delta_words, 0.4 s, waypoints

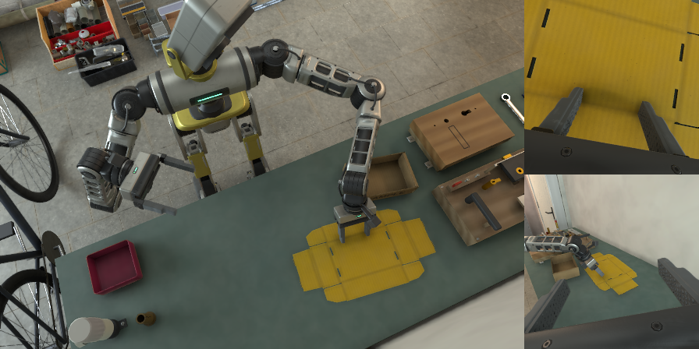R -218 753 289, 95 16 -26, -23 -19 -96, 110. L 245 1064 249, 13 88 -47, -96 0 -27, 70. Base. Camera 1081, -3 92 39, 100 4 0

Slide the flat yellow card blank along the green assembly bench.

R right 1 near 1 L left 63 down 4 near 10 cw 1
